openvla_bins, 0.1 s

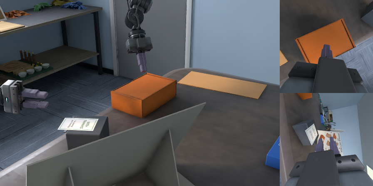R -304 22 1089, 99 11 -8, 6 -90 -44, 24. L 14 -96 1377, 18 98 -10, -96 15 -25, 0. Base. Camera 631, -3 -91 -42

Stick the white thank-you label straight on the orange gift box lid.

128 128 128 128 128 128 65 139 123 122 128 128 128 0 128 128 128
